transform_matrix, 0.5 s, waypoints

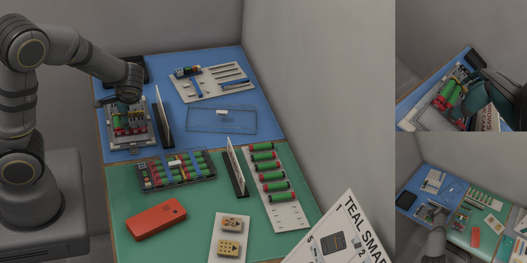R 299 241 39, 0 -4 -100, 0 100 -3, 42, tips 13 3 104, 13 78 105, 5 37 55. Base. Camera 223 -973 1043, 16 74 -66, 98 -21 1
matrix: -1.000 0.005 0.002 0.299 0.005 0.999 -0.035 0.241 -0.002 -0.035 -0.999 0.039; gripper: 0.042; thumb: 0.013 0.003 0.104; index: 0.013 0.078 0.105; middle: 0.005 0.037 0.055
base: 0.000 0.000 0.000

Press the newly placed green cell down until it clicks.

gripper: 0.046; thumb: 0.013 0.000 0.104; index: 0.013 0.079 0.105; middle: 0.005 0.037 0.061
